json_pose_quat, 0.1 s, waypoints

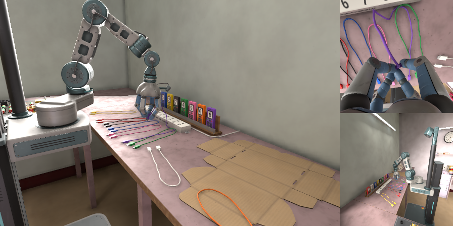R 429 -30 92, -13 2 -99, -81 -59 9, 0, tips 0 -10 150, 24 0 158, 0 3 149, -11 0 153. Base. Camera -41 -921 416, 54 79 -30, 83 -56 1
{"arm": {"position": [0.429, -0.030, 0.092], "rotation": [0.021, 0.888, -0.455, -0.060], "gripper": 0.000, "thumb": [0.000, -0.010, 0.150], "index": [0.024, 0.000, 0.158], "middle": [0.000, 0.003, 0.149], "ring": [-0.011, 0.000, 0.153]}, "base": [0.000, 0.000, 0.000]}

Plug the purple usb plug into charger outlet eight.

{"arm": {"position": [0.405, -0.030, 0.084], "rotation": [0.050, 0.892, -0.427, -0.138], "thumb": [0.000, 0.010, 0.135], "index": [-0.028, 0.000, 0.112], "middle": [0.000, -0.027, 0.119], "ring": [0.029, 0.000, 0.115]}}
